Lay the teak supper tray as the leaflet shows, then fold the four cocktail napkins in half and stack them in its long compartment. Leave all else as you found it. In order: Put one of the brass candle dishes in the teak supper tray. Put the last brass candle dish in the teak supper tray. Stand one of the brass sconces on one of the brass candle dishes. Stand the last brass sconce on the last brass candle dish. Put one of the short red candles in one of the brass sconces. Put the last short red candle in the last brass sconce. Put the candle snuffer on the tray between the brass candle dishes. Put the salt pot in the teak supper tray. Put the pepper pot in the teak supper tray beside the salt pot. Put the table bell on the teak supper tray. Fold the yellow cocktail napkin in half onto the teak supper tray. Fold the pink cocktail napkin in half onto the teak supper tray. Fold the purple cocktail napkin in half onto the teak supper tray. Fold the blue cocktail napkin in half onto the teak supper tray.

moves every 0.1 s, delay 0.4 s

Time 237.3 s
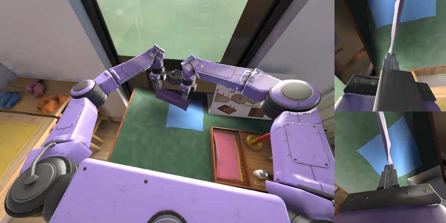C558 R523634359500600499547501588002e576561301 L484633380500600500452500412002e421581319 E510558

B500500438
R499499500 L499500500 B500500448
L498500500 B500500460
R498499500 B500500472
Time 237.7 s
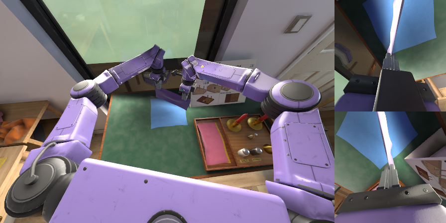C558 R523634359499600499547501588002e576561300 L484633380500600500452500412002e422581319 E510558

B500500485
R497500500 L497500500500499499500
hold
hold
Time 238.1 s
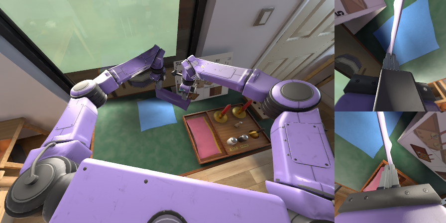C558 R523634359499600499547501588002e577561299 L484633380500600500452500412002e423581320 E510558

R500500500
hold
hold
hold
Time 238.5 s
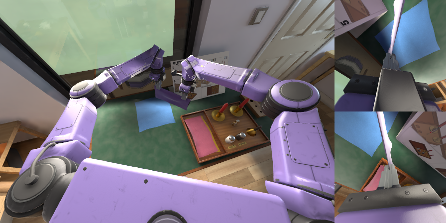C558 R523634359500600499547501588002e578561298 L483633380501600500453500412002e424582321 E510558

hold
hold
hold
hold
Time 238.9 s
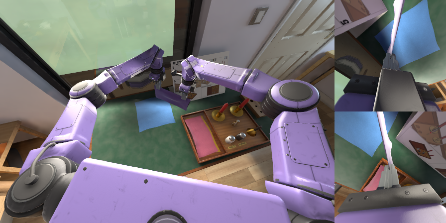C558 R523634359499600499547501588002e578561298 L483633380501600500453500412002e423582321 E510558

hold
hold
hold
hold
hold
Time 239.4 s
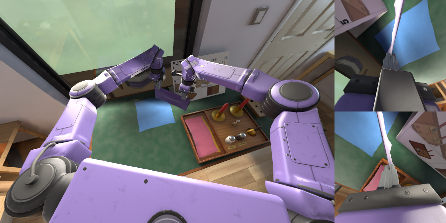C558 R523634359499600499547501588002e578561298 L483633380501600500453500412002e423582321 E510558

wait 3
R502500497500501500500 L503500498500501500500
R504500493500503500500 L507500496501503500500
R507500489501504499500 L511500494501505500500
R509499485501505499500 L515500492501506500500
R511499482501507499500 L518500491501507499500
R513499480501508499500 L521500489502508499500
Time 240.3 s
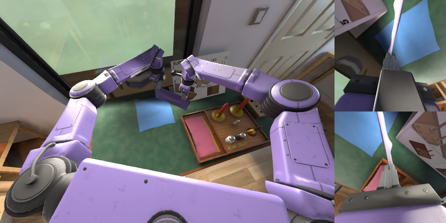C558 R523634358500600499547501588002e578561298 L484633380501600500452500412002e424582321 E510558

R515500477501509499500 L525500488502510499500
R517500474501510499500 L528500486502511499500
R519500471502512498500 L532500484502513498500
R520500468502513498500 L534500483502513498500
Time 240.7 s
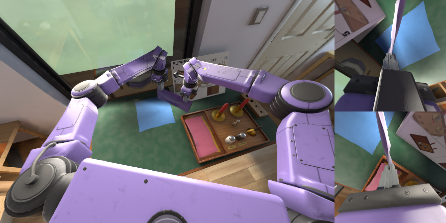C558 R526634354500600500553499585002e583560297 L488633378501600501447502415002e425582321 E510558

R521499466502514498500 L537500481502514498500
R522499464502514498500 L539500480503515498500
R523499463501515497500 L541499479503516497500
R523500462501515497500 L542499479503516497500
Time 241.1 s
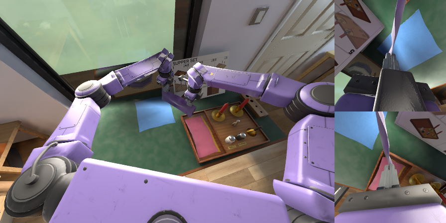C558 R531634346502600502562497579002e591558293 L497633373503600503437504422002e427582321 E510558

R523500463501516497500 L542499478502516497500
R522500463502516497500 L542500478502516497500
R522499464502516497500 L541500477502515497500
R521500464501515497500 L542500477502515497500
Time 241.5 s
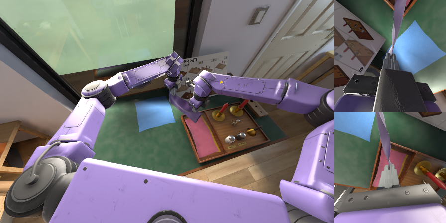C558 R538633336504600504573494568002e600556287 L508633368505600505426508433002e432583322 E510558

R521499465501515497500 L542500477502515497500
R521500465501515497500 L541500477501515497500
R521500465501516496500 L541500477501515497500
R521500465501515496500 L541500476501515496500
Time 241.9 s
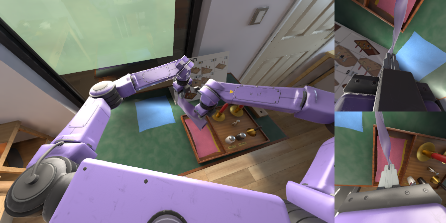C558 R544634324508600505583490555002e608555280 L521633361509599506416511446002e439583322 E510558

R523500465501514496500 L540500475501513496500
R525500465501513496500 L539500475502511496500e526506494
R526500467501510496500 L537500475501509497500e526505493
R527500471500507496500 L535500475501506497500e523507492
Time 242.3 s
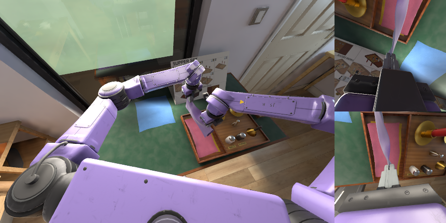C558 R551633314512599505590487541002e614554273 L534633354513599506409514460002e447584321 E510558

R527500476500504496500 L532500479501504497500e521505492
R527501482500502496500 L530500483501502496500
R526502488501501496500 L528501489501501496500
R525503493501501496500 L526502493501501496500
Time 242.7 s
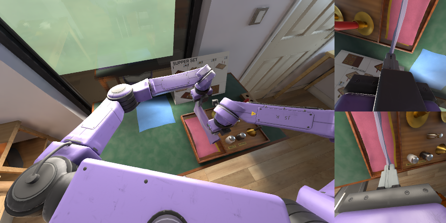C558 R559633303517598505594483528002e620554264 L546634346517598505406518472002e455585319 E510558

R522503497 L523504498501500496500
R519504500500501497500 L520504501
R514505502500500497500 L515506503501500497500
R509506502500500497500 L510506503
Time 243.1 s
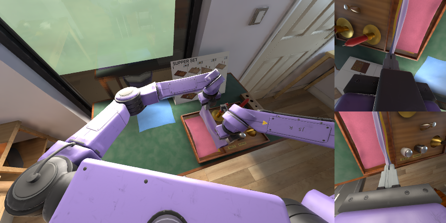C558 R567634298520598505594479526002e625556255 L555634341521598505406521474002e462586317 E510558

R505505502 L505505502501500498500
hold
hold
L500500500
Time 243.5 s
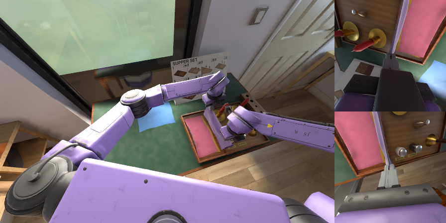C558 R573635298523597505594476525002e626557251 L561635341524597506406525475002e467587315 E510558

hold
hold
hold
hold
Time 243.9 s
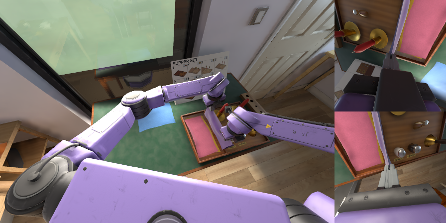C558 R574636298524597505593475525002e627557251 L562636341525597507407526475002e468588314 E510558

hold
R498500499 L497500499
R495501498 L495501499
R493503498 L493503498
R491506497 L492506498
R492509498501500499500 L492510498501500499500
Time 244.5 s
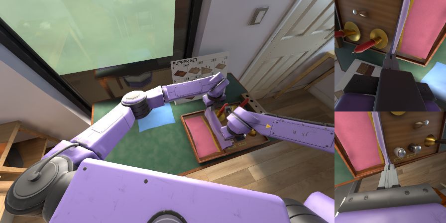C558 R574636298524597505593475525002e626557251 L562636341525597507407526475002e468588314 E510558

R492512497 L492513498
R491514498501500498500 L491514498501500498500
R490514497501500498500 L490514497
R488513497501500497500 L488513497500500497500
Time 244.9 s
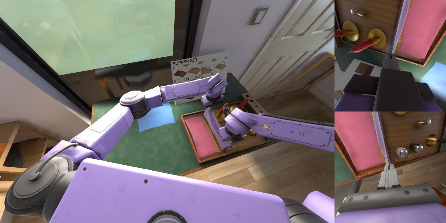C558 R572637298525597505593475525002e626557253 L560637341525597507407526475002e466589315 E510558

R487512496 L487513497
R486511496501500498500 L486512497501500497500
R486511496500500498500 L486511497
R486511496500500498500 L486511496501501498500
